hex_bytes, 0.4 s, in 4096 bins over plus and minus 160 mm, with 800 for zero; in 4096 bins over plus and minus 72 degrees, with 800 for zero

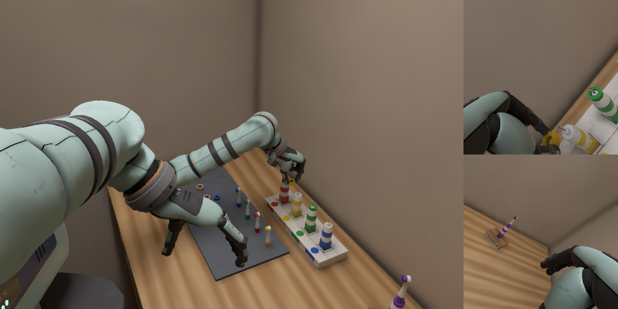R -45 381 350, 0 100 0, 99 0 -10, 81, tips 13 -10 103, 18 89 104, 3 90 105. L 160 630 844, 0 100 1, -94 0 -34, 8, tips 13 -24 104, 14 -51 106, 5 -38 52. Base. Camera 1586, -1 54 84, 100 2 0

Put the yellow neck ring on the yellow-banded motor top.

80080080080080080000080080080080080080080080080087974C8377F67FC86CFFF800800800800800800800800800800800800
